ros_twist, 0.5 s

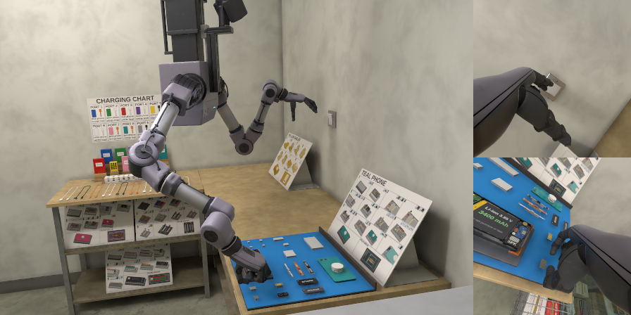R 320 -564 35, 0 0 -100, 98 18 0, 11, tips 16 28 108, 23 65 110, 5 43 75, -11 40 67, -27 38 60. L 480 345 444, 35 24 -91, -93 1 -35, 96, tips 15 12 123, 26 -105 124, 5 -106 125, -16 -106 122, -40 -102 103. Base. Camera 474 -1578 665, -18 96 -22, 98 17 -5

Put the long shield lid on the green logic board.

right_twist: {linear: {x: -0.002, y: 0.004, z: -0.038}, angular: {x: -0.01, y: -0.01, z: -0.02}}
right_gripper: {position: 0.011}
right_thumb: {thumb_x: 0.000, thumb_y: 0.000, thumb_z: 0.000}
right_index: {index_x: 0.000, index_y: 0.000, index_z: 0.000}
right_middle: {middle_x: 0.000, middle_y: 0.000, middle_z: 0.000}
right_ring: {ring_x: 0.000, ring_y: 0.000, ring_z: 0.000}
right_little: {little_x: 0.000, little_y: 0.000, little_z: 0.000}
left_twist: {linear: {x: 0.000, y: 0.000, z: 0.000}, angular: {x: 0.00, y: 0.00, z: 0.00}}
left_gripper: {position: 0.096}
left_thumb: {thumb_x: 0.000, thumb_y: 0.000, thumb_z: 0.000}
left_index: {index_x: 0.000, index_y: 0.000, index_z: 0.000}
left_middle: {middle_x: 0.000, middle_y: 0.000, middle_z: 0.000}
left_ring: {ring_x: 0.000, ring_y: 0.000, ring_z: 0.000}
left_little: {little_x: 0.000, little_y: 0.000, little_z: 0.000}
cmd_vel: {linear: {x: 0.000, y: 0.000}, angular: {z: 0.000}}
